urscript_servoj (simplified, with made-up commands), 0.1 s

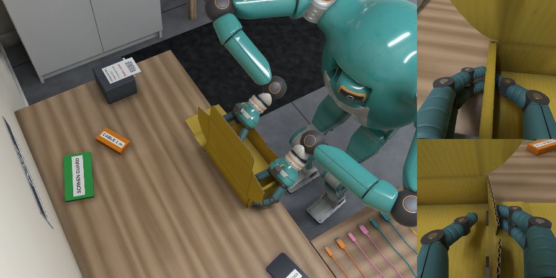R joints 112 57 -103 130 -159 85 28, 550 -120 40, 83 -3 -56, -4 -100 -1, 25, tips 0 -22 146, 12 20 146, -12 21 147. L joints 88 53 -71 120 -160 86 -1, 586 103 31, 80 0 -61, -1 -100 -2, 4, tips 0 15 143, 12 -7 145, -12 -7 146. Torso joints 384. Base. Camera 1042 440 1199, -33 -43 -84, -81 59 2
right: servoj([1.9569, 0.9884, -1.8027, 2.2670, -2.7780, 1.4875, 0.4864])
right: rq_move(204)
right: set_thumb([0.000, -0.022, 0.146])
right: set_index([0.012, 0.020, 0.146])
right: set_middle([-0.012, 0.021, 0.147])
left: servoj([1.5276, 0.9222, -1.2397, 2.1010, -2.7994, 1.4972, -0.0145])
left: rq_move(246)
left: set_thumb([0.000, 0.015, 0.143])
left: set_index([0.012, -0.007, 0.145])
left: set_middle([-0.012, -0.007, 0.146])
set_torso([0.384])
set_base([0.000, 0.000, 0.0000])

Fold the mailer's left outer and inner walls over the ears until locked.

right: servoj([1.9966, 0.9847, -1.7556, 2.2191, -2.5969, 1.4223, 0.4142])
right: rq_move(205)
right: set_thumb([0.000, -0.021, 0.145])
right: set_index([0.012, 0.021, 0.146])
left: servoj([1.5123, 0.9035, -1.2642, 2.0915, -2.8619, 1.5032, 0.0067])
left: rq_move(255)
left: set_thumb([0.000, 0.005, 0.139])
left: set_index([0.012, 0.003, 0.141])
left: set_middle([-0.012, 0.004, 0.141])
set_base([0.000, 0.000, -0.0002])
